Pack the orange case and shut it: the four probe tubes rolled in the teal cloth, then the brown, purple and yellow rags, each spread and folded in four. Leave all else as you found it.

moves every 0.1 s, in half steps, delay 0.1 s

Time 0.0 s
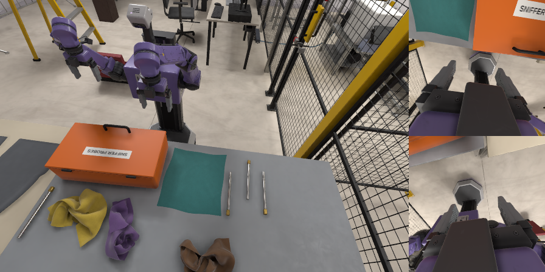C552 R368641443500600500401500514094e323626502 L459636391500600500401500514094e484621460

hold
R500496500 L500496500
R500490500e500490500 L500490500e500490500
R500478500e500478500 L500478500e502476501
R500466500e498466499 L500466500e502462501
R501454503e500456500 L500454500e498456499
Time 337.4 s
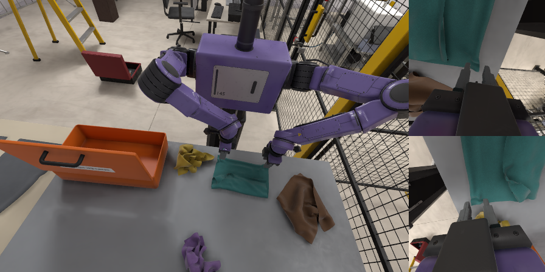C552 R532692372500600500486500401029e475578355 L584694364502599513514487598030e644582352

R501516503 L501514503495500502500
R500524504 L501518503490500502500
R502528505 L503524504488500501500
R502530505e511526492 L503526504488500501500
R500530504e511528492 L503526504488500501500
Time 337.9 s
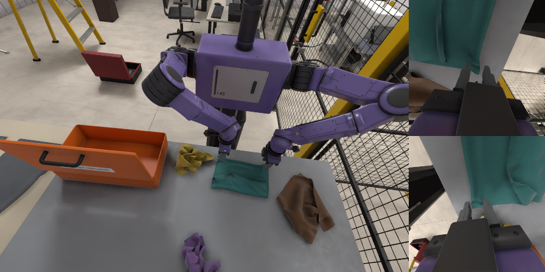C552 R532697373500600500486500401029e478581354 L585698364501600506514494599030e643585350

R498528504e508524493 L502522501490500502500
R499524502e507518495 L500518500493500501500
R499516502e504514497 L500514500495498502500
R500510500 L500508500
hold
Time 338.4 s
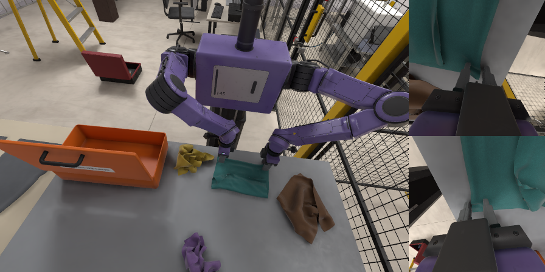C552 R532702374500600500486500401029e479585353 L585702364500600501514499599030e644589349

hold
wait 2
R500502500 L500502500
R500504500 L500504500
L500506500
R500506500500498500490 L500506500500500500489
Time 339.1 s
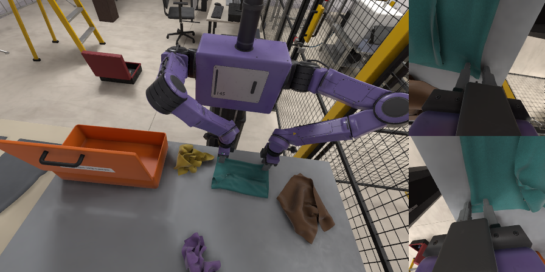C552 R532703374500600500486500401029e479586353 L585703365500600500513500599030e644590349

hold
R501504498500500500490 L501504498501500498487
hold
R499504497500500500495 L499504497502500501495
R500504496500500500495 L500504496502500501495
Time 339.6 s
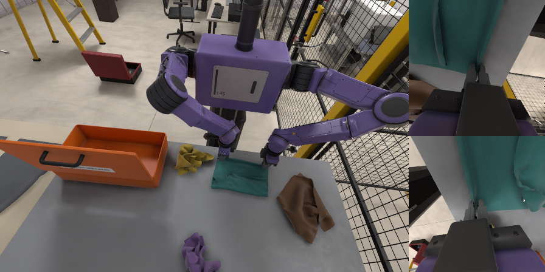C552 R532703373500600500486500401002e480586353 L585703364500600500514500599007e643590349

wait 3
R499504497
hold
hold
R499500497503500499500 L500500496
R498496495 L499496493503500499500
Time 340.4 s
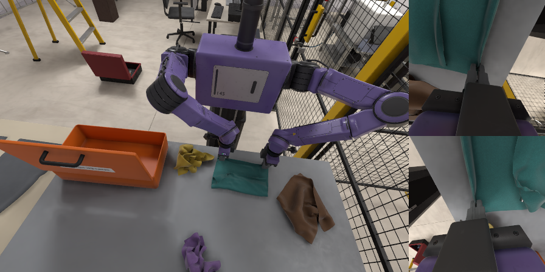C552 R532703373500600500486500401002e480586353 L585703364500600500513500599007e643590349

R498486490507500499500 L498486490507500499500
R498476486510500498500 L497476488510502498500
R498466481512500497500 L496466480512502499500
R498460477515500496500 L496460476514500498500
R496456471512500497500 L495456469512500499500
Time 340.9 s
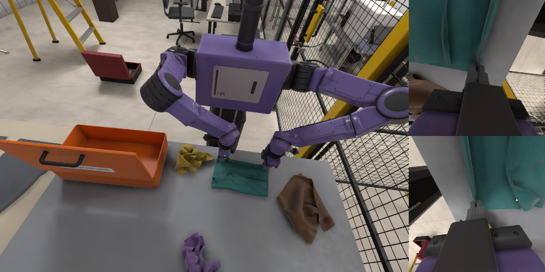C552 R532698370501600506486507401002e473583354 L584698361501600507514493599007e642583350

R494456466 L492456465
R494458462 L492458461
R496462458497498501500e473482509 L493460459496500500500
R495466455493498501500e480484508 L495466455493500501500e508482515
R495470451490500502500e485484508 L494470453490500502500e507488512
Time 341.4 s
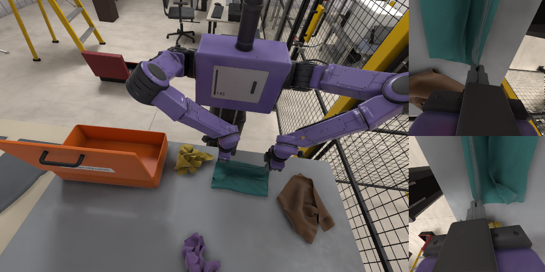C552 R531689363502599510486511402002e466580356 L583689354501600510514490598006e643577353

R493476446490502502500 L492476447490500502500e501492507
R492482443490500502500 L492482443491500500500e499494502
R490490442488500501500 L492490443488500501500
R491496440486500502500 L491496440487500500500
R491504440483500503500 L491502440484500501500
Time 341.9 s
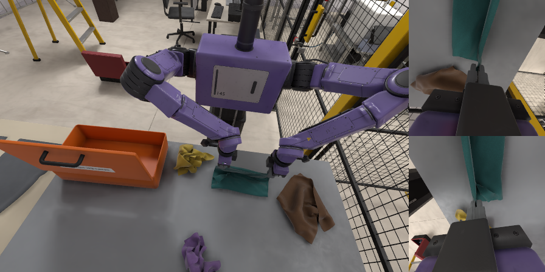C552 R529684351501600503486503401002e463577357 L581684342500600502514498599006e643575355

R493512441480500504500 L491510440481500502500
R492518443479500503500e513502495 L492516443478500505500
R493522446477500502500e517508493 L491522445478500505500e494518486
R492528447476500504500e520510492 L492528447476500504500e494524484
R493532450474500503500 L492532447474500503500
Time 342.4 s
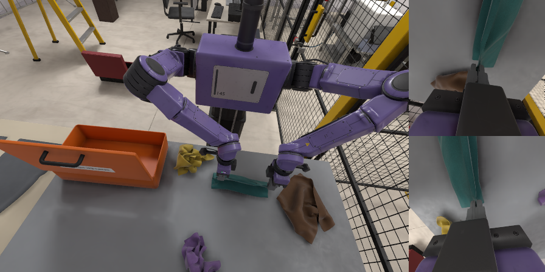C552 R527687336498599486487486402002e467577356 L579687327498599486514514598006e640577351

R494536453474500503500 L495536451473500505500
R496538454474500503500 L493538454473500505500
R495538455474500503500 L493538454473500505500
R494534453474500503500 L493534454473500505500
R494526457477500502500 L495528455476500504490
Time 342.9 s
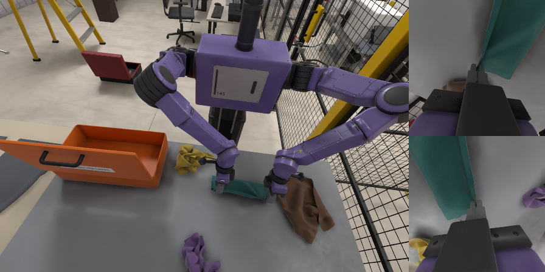C552 R526696325496594467487467407002e474582354 L578695316495594467514533593002e638585346

R493520463479500503500 L496520462479500503500
R496512476486500502500 L495512473486500502500
R497508483490500502500 L497506483490500502500
Re499510497
hold
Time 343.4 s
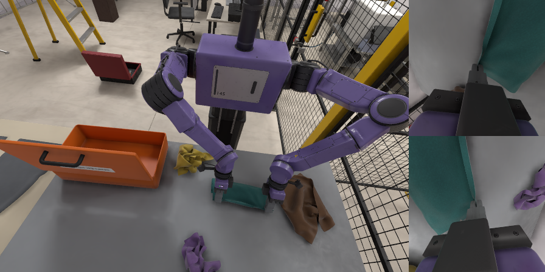C552 R525699319494590456488456411002e477584353 L577699310494590456513544589002e637589345

hold
hold
hold
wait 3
R499500497 L499502497
R498502495498500499500 L500502496497500501500
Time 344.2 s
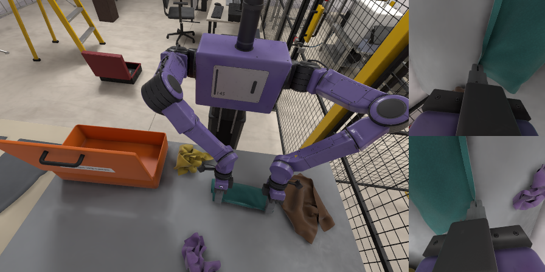C552 R525700318494589455488455412002e476585353 L577699309493589455513545588002e638590345

R498504490496500500500 L500504491496500500500
R498504486494500499500 L499504488496500500500
R497504483493500501500 L498506486496498500500
R497504483493500501500 L497506483495498502500
R498504486 L498504486495500502500
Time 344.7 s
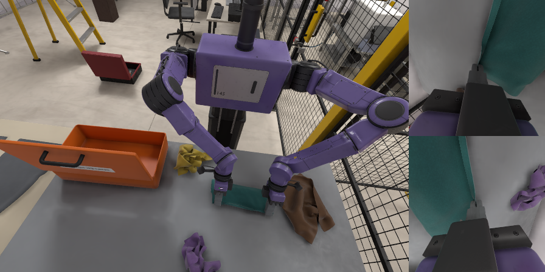C552 R524700315494587452488451414002e477586352 L577700306493588452512548587002e637591344

R498502490497500501514 L499502493496500500514
L499502497
hold
hold
hold
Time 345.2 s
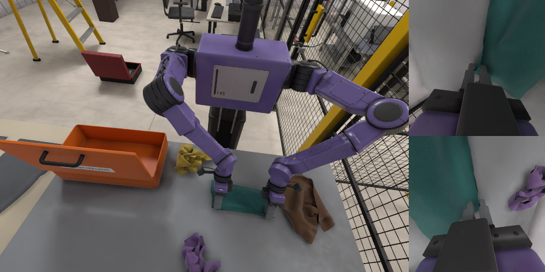C552 R524700314493587450488450414016e477587352 L576700305494586450512550586015e637592344

hold
R498498499 L500498500502500501500
R499490497503500499505 L501492498504500500503
R501476498507500499500 L502480496506500501500
R503462499512500497515 L505468498512500499500
R513450506521502497500e484466510 L514456503519498498500e509452518
R525444512529504496517e481470511 L526450506525496499505e511442523
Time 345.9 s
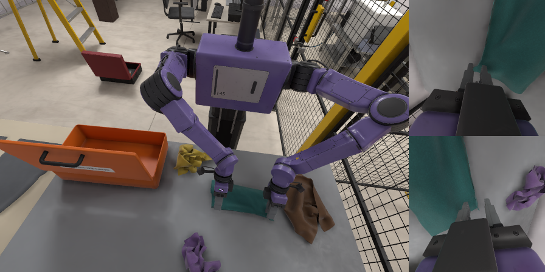C552 R525695314494590457487456411036e475582354 L578695305494590456512544589018e637586346

R541446522536504495500 L539454512530492499500e517446528
R550454529538504494516 L546462516531490500503e517454528
R559464535537504493500 L551468518532488498500e521464530
R563476540537504493509 L552470521532488498504
R567490541531504495500 L554472522532486498500
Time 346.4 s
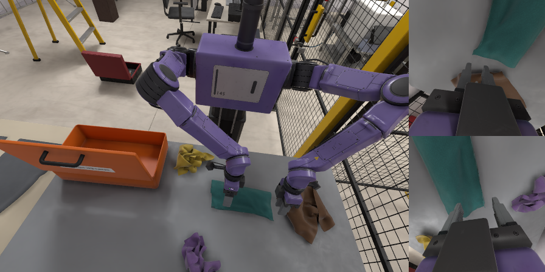C552 R536685320497599483483483403078e474581354 L587687308497597478505522597030e642577353

R567500541527504495505 L553472524532488498500
R559506538520502496500 L546476520530490499500
R550508531514502498500 L536480517525492499500
R534506521510502498500 L525486512519494498500
R522504515 L516490508512496499503
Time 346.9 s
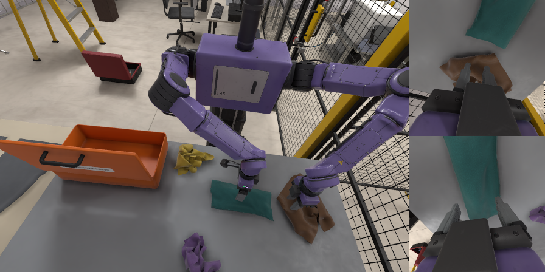C552 R548685328499600498481498402083e481585353 L596682312499600497498503600030e647575357

L507496503505498498500
L502498501
hold
R500500500
hold
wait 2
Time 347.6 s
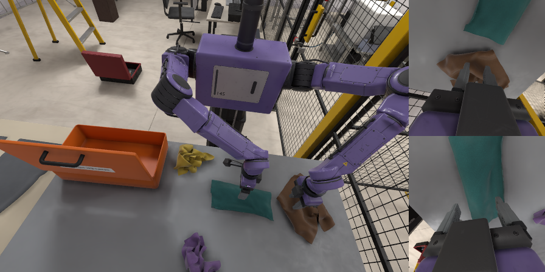C552 R550686329500600499480499402083e483586353 L598681313500600500497500600033e647575358

R500504500
R500508500502500501503
R502516501
R503524499e504522495
R505534498e504526495
R505542498501502498500e512532495
